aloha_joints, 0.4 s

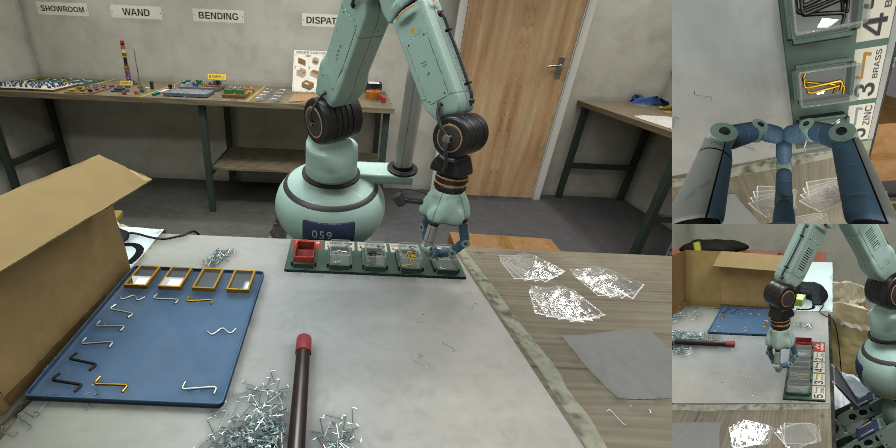R joints -35 17 121 -12 36 -97, 308 225 66, -2 -3 -100, -79 62 0, 2, tips 0 -8 133, 7 3 133, -9 5 132. Torso joints 168. Base. Camera 1017 14 488, -89 1 -45, -1 100 4
[-0.608, 0.289, 2.109, -0.212, 0.623, -1.699, 0.01, 0.000, -0.008, 0.133, 0.007, 0.003, 0.133, -0.009, 0.005, 0.132, 0.168, 0.000, 0.000, 0.000]

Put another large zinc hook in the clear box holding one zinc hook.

[-0.753, 0.309, 2.204, -0.271, 0.513, -1.722, 0.00, 0.000, -0.004, 0.130, 0.000, 0.000, 0.127, -0.001, 0.001, 0.127, 0.168, 0.000, 0.000, 0.000]
